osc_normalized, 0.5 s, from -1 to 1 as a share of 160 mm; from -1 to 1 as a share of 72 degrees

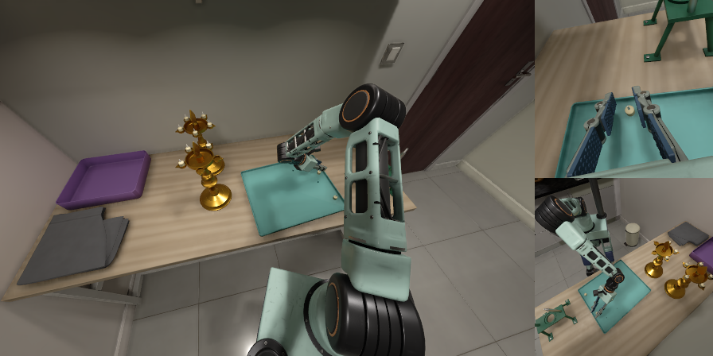R 635 20 851, 49 -60 -63, -78 -63 -1, 31. Base. Camera -6 151 1504, 61 13 -78, 21 -98 0

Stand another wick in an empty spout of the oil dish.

[-0.002, 0.005, -0.096, -0.002, 0.007, -0.001, 0.55, 0.000, 0.000, 0.000]
